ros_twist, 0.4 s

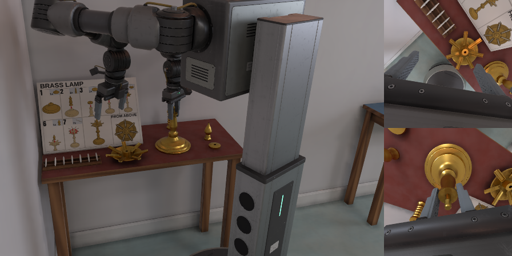R 448 -70 851, 0 0 -100, -26 97 0, 34. L 456 234 943, 24 4 -97, 22 -98 1, 110. Base. Camera -706 910 1496, 66 -62 -42, -67 -74 4

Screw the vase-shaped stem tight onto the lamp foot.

right_twist: {linear: {x: 0.000, y: 0.000, z: 0.000}, angular: {x: 0.00, y: 0.00, z: -0.01}}
right_gripper: {position: 0.074}
left_twist: {linear: {x: 0.000, y: 0.000, z: 0.000}, angular: {x: 0.00, y: 0.00, z: 0.00}}
left_gripper: {position: 0.110}
cmd_vel: {linear: {x: 0.000, y: 0.000}, angular: {z: 0.000}}
